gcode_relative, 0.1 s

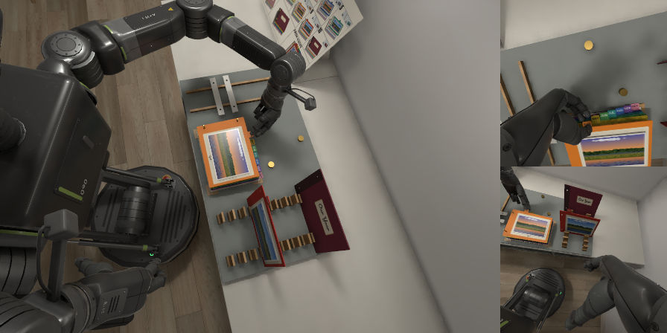R 252 -189 1104, -43 22 -88, 90 -1 -44, 96, tips 15 -12 123, 23 106 124, 6 106 125, -10 40 66, -22 39 60. L 480 212 872, -55 -61 -58, -39 -42 82, 12, tips 15 -33 124, 24 -61 125, 7 -61 125, -10 -40 66, -21 -39 60. Base. Camera 426 -155 1592, 6 33 -94, 99 8 9

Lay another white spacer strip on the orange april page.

T2 G91 G1 X-0.4 Y2.2 Z1.5 A0.7 B-2.1 C-2.0 S12.0
